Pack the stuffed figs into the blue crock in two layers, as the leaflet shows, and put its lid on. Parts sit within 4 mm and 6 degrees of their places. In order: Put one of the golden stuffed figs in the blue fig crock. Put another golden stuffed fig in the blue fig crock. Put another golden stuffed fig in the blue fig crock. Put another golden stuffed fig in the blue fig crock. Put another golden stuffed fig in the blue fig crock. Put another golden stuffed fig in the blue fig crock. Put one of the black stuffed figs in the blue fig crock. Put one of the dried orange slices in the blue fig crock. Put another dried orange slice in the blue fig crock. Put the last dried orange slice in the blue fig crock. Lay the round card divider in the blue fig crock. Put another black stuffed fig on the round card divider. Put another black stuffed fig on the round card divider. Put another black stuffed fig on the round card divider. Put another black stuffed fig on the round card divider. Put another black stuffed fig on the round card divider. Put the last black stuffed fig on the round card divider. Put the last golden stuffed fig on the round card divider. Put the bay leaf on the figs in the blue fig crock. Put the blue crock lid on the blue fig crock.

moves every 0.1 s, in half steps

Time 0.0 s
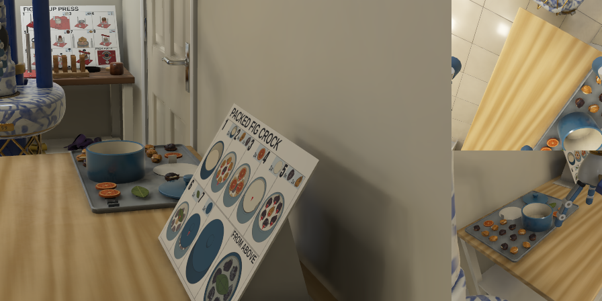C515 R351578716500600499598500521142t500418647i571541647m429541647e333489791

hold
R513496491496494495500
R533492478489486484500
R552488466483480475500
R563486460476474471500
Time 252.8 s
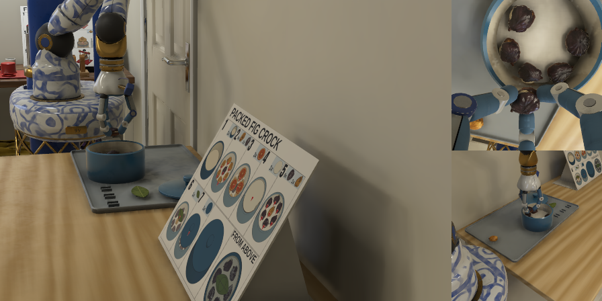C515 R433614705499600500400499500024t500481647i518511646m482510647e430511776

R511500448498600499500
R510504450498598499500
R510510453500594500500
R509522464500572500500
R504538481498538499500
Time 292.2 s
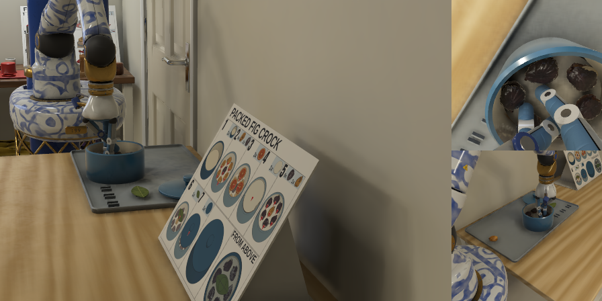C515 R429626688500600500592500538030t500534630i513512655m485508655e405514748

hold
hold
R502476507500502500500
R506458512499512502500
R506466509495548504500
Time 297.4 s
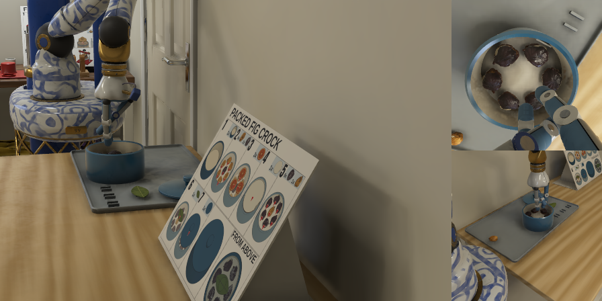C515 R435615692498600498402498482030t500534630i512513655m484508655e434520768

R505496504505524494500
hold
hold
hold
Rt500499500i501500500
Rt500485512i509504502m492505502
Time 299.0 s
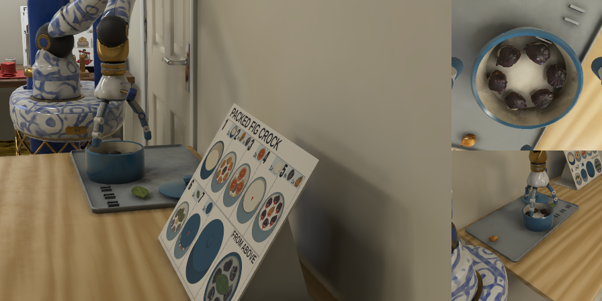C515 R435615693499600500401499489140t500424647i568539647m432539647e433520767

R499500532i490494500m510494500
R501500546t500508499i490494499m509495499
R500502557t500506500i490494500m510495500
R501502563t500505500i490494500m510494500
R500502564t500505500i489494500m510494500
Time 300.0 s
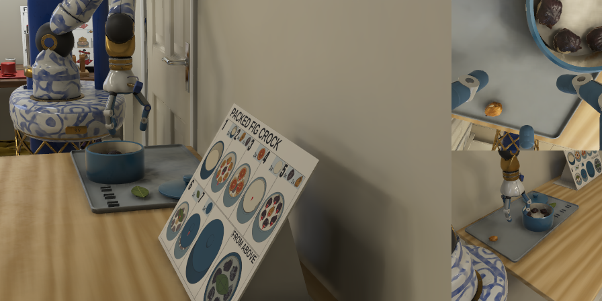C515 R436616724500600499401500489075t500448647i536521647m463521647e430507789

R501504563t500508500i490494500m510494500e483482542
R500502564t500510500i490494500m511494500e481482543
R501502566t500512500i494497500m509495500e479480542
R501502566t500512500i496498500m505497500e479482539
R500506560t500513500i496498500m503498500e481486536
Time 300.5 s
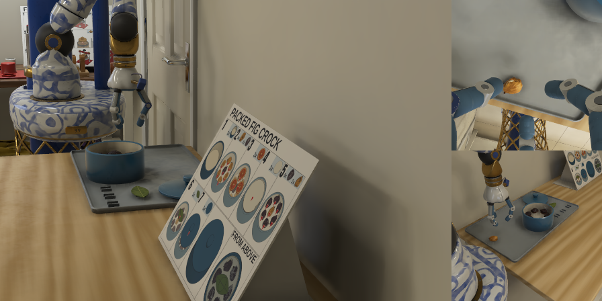C515 R436617742500600499401500489046t500465647i526515647m475514647e424502801

R499516552t500502499m503498499e488494526
R500524537t500500499i496498499e500500513
R499526522t500504500i499500500m501500500e509506502
R500522507t500504500i499499500m501500500
R499512502
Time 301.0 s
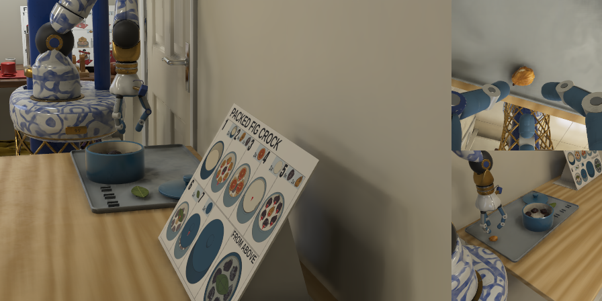C515 R436623748500600500401500489038t500471646i523513646m478513646e425502804

R500502500t500501500i501500500m499500500
Rt500502500
hold
R501506498500498500500
R503524500500494500500
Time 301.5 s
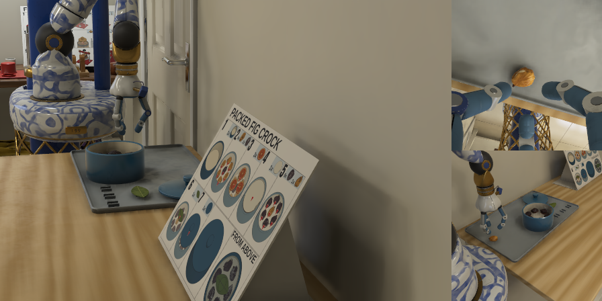C515 R436624748500600500401500488038t500473646i523513646m477513646e425502803

R504538498501492498500
R504544498501492498500
R503546500500494500500
R500540500
R500530500
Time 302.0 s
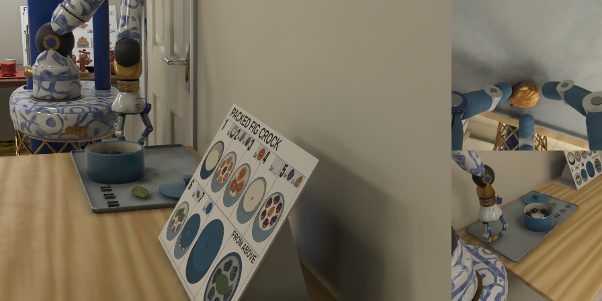C515 R437636748499600500401500483038t500473646i524513646m477513646e431508797

R500516500
R500504500
hold
hold
Rt500504500i496498500m503498500
Rm504498500
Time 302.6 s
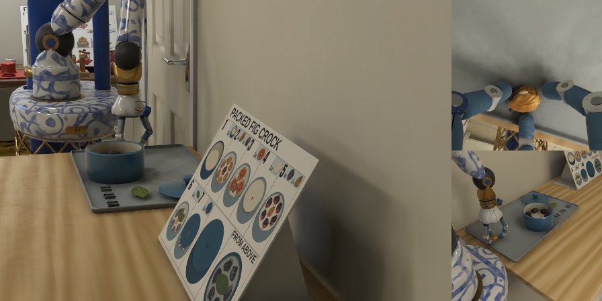C515 R437637748500600500401500483037t500474646i523513646m477513646e432508796

Rt500505500i496498500m504498500
Rt500504500i496498500m504498500
Rt500504500i496498500m504498500
Rt500505500i496498500m504498500
Rt500501499i498499499m502499499
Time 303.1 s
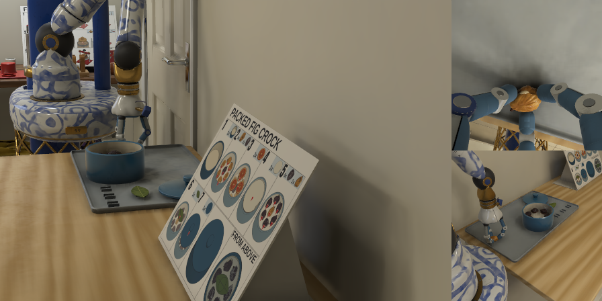C515 R437637748500600500401500483026t500480647i518511647m482511647e432508796

Rt500504498i494497497m506496497
hold
Ri495497498
Rm505497498
hold
hold
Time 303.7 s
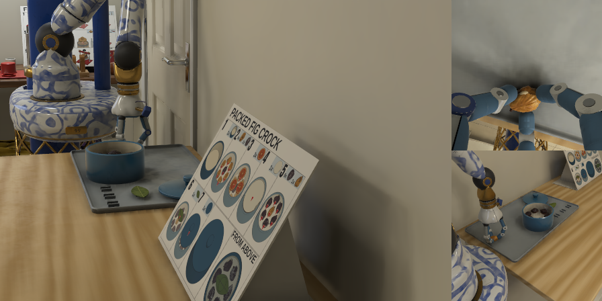C515 R437637748500600500401500483025t500480646i517510646m482510646e432508796

R500472500
R500438500
R500410497e451460546
R500400490500504500500e448462543
R499424457500522500500
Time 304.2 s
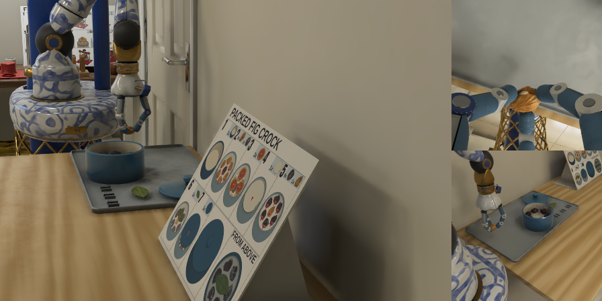C515 R437620747500600500401500484025t500480646i517510646m482510646e423501804

R498458422500540500500
R498484399502550501500
R496494395502554501500
R496500395499554502500
R496502395497554500500
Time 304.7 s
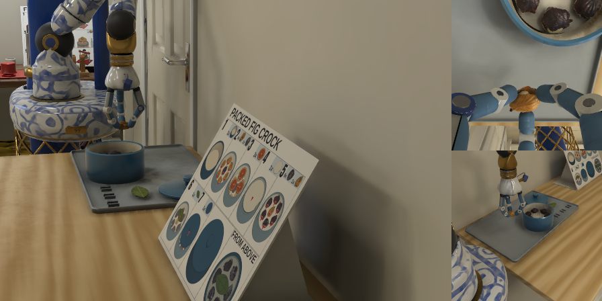C515 R436614723500600501404500527025t500480646i517510646m482510646e433509791

R496500395498554499500
R497500396498554499500e529558427
R498506399498552499500e522560427
R496514408497546500500e514558428
R495530439498530499500e508546449
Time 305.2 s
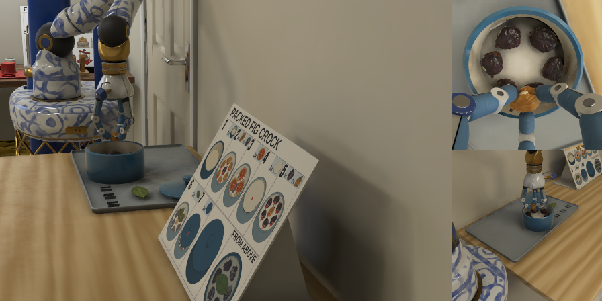C515 R435616696500600501427499569025t500480646i517510646m482510646e439525771

R501544476498514499500
R501532496
hold
hold
hold
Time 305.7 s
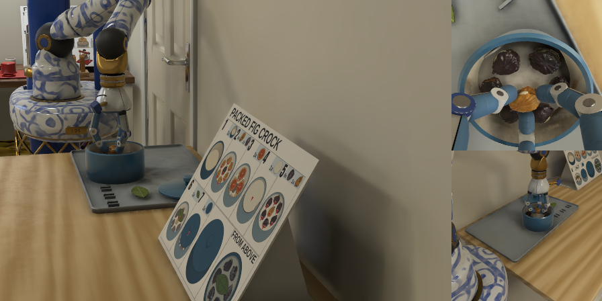C515 R435622692500600500432500573025t500480646i517510646m482510646e441529767

hold
hold
R500516500t500503499i497498499m503498499
R500530500t500502499i498498499
R498530499m502499499
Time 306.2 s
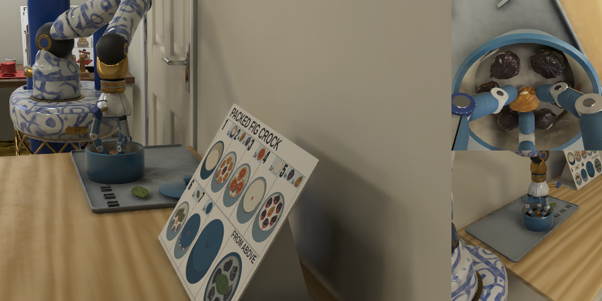C515 R435626692500600500432500573025t500480646i518510647m482510647e441531767

R497520500t500501499i498499499
R499512502
Ri499499499m501499499
Rt500501500
hold
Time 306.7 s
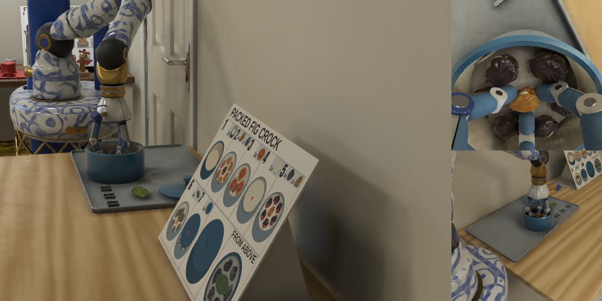C515 R435628693500600500432500573026t500479646i518510646m482510646e441532766

Ri499500500m501499500
Rt500501500m501500500
Rt500500499i501500500m499500500
Rt500499500i501500500m499501500
Rt500498500i501501500
hold
Ri501501500m499500500
hold
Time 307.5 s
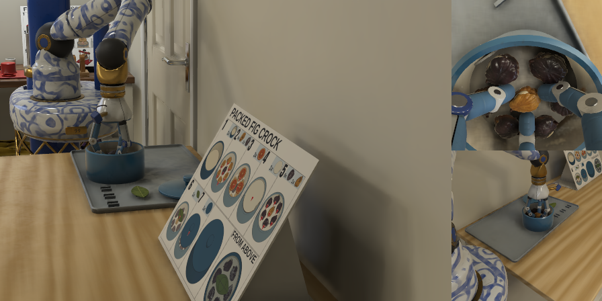C515 R435628693500600500432500573030t500477646i520511647m480511646e441532766

R500496500
R500484500
R500470500t500499500m499501500
R500460500
R500458500
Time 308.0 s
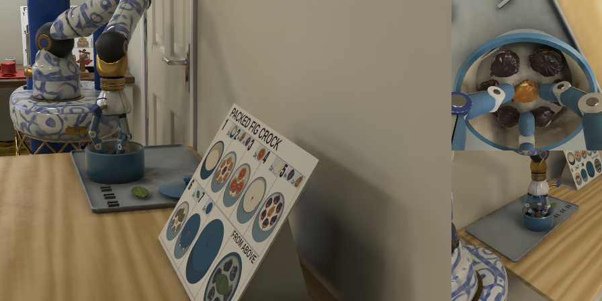C515 R435623693500600500432500573031t500476646i520511647m479512647e440529767

R500472500
R500490500
R500498500
hold
R498496499t500497500i503502500m498501500
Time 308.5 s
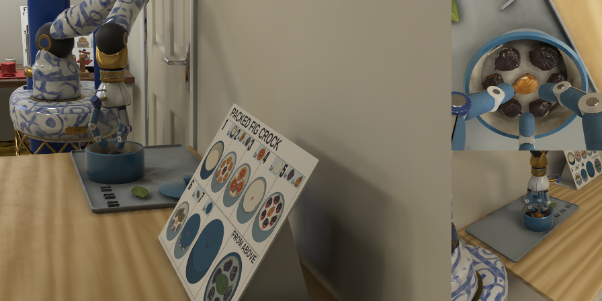C515 R435619693500600500432500573032t500476646i520511647m479512647e440527768

R499478494t500492500i508505500m493504500
R497454490t500487500i512507500m488507500
R495430484t500486500i513508500m487507500
R494418478m491505500e484480498
R494430481i505503500e486486495
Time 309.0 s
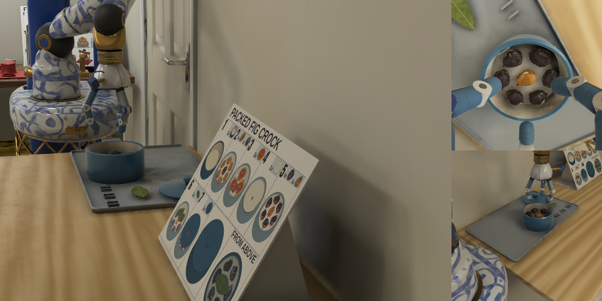C515 R434605689500600500432500573063t500460647i534520647m466520647e437523768

R495448486e489490494
R498472493
R500490497
hold
hold
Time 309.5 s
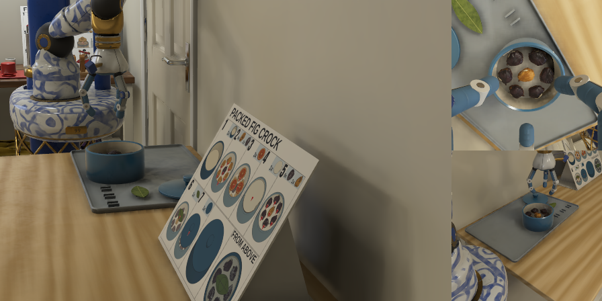C515 R434598687500600500432500573066t500459647i535521647m464520647e435522767

R508506489498476499500t500502500i498499500m502499500
R518512476498450499500
R525518463498430499500
R528522459498418499500t500502500i498499500m502499500
R531522458496412499500t500501500i500499500m501500500
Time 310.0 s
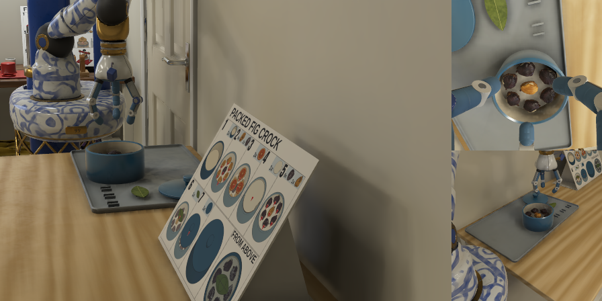C515 R439602680501600499406501533062t500461647i534520647m466519647e433525760

R531522458496412499500e490526463
R531522455496412499500e490532460
R531524455496412499500e487532458
R531522455496412499500e484532458
R531522455496412499500e485540456
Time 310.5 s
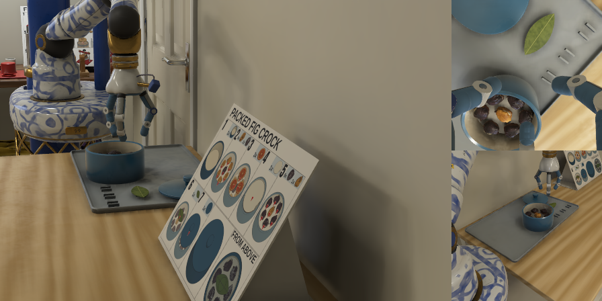C515 R447608669501600497411500454061t500461647i534519647m467520647e429533749

R531524455494412501500i500501500
R532524457494412501500
R531526458494416501500
R526534462494426501500
R516544475497450500500
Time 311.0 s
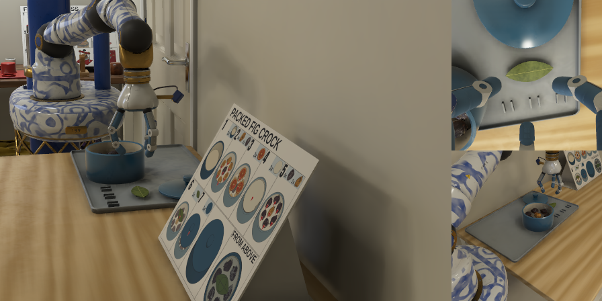C515 R455615658503600495468496405062t500461647i534520647m467520647e424548737

R508548489498476499500
R502530497
R500510500
hold
hold
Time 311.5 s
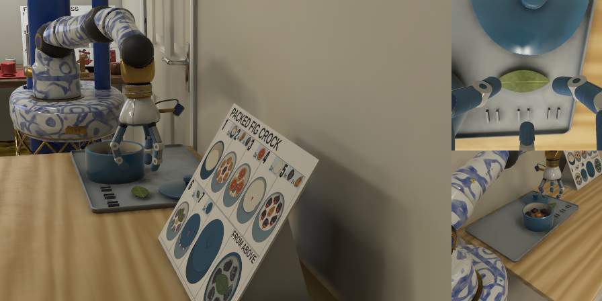C515 R456622656504600494479495402062t500461647i534520647m467520647e423553735

R499522502
R499546502502500501500
R499558502
R498556499502502501500
R499546502
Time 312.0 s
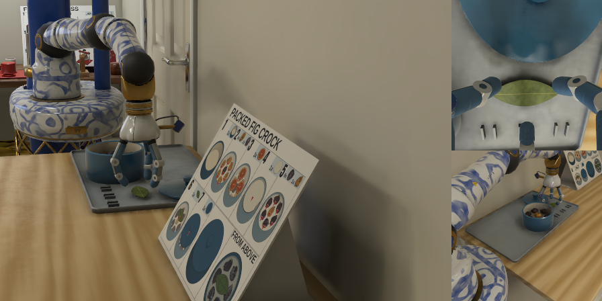C515 R456633656503600495478496403062t500461647i534520647m467520647e423558734

R500532500
R500516500
hold
hold
Rt500503500i498498500m502498500
Rt500508500i493496500m507495500
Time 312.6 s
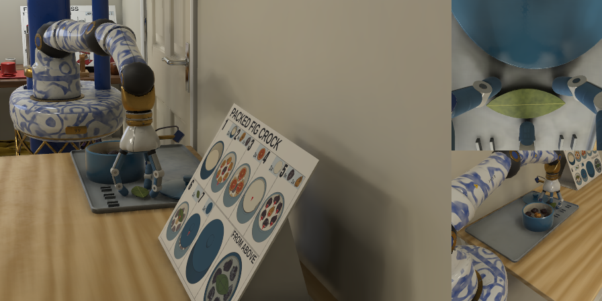C515 R456637656503600496478496403061t500462647i533519647m467519647e423561733

Rt500512500i490494500m510494500
Rt500512500i489494500m511494500
Rt500512500i489494500m511494500
Rt500502499i497499498m504498498
Ri497499497
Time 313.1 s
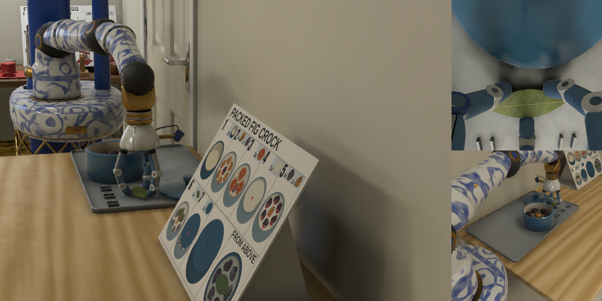C515 R456637657503600495478496403042t500473648i525514648m474516648e423561733

Ri498500498m504497497
hold
Ri498501500
hold
R500496500
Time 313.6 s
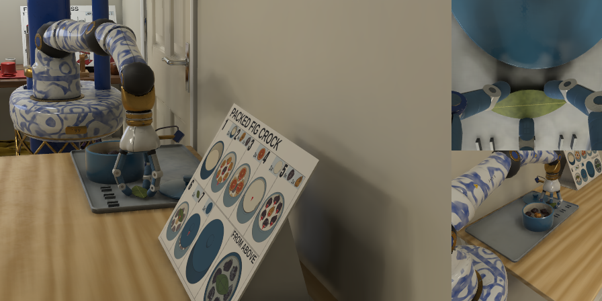C515 R456637656503600495478496403043t500471647i526515646m474515647e423561733

R500478500
R500456500
R502428501t500503499i497499499m504497499
R499412504
R488416523502500501500
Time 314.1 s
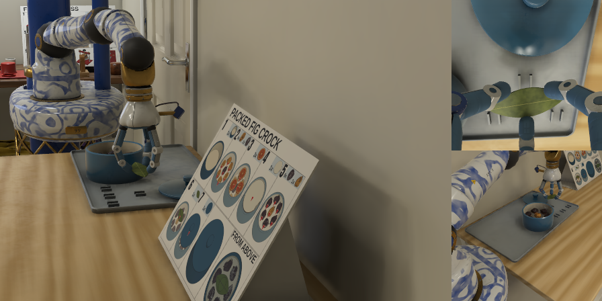C515 R456621657503600495478496403042t500472646i525515646m474515647e423553734

R474436548e528404556
R464464568503502502500i497498500
R458488581503504502500t500501500i498498500m502499500
R455498584503504502500t500500501i501499501m500500501
R456500587505504504500t500503501i497498501m503499501
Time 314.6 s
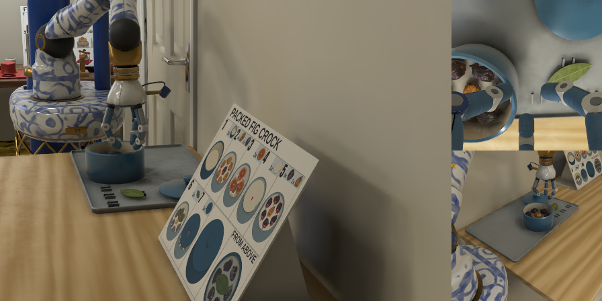C515 R447615674502600497476498403035t500474646i522513646m478512646e428528752

R454500585505504504500
R457502578505504504500t500505500i496498500m504498500
R474502548t500505500i495497500m505497500
Rt500502499i497498499m502499499
Rt500503499i496497498m504498498
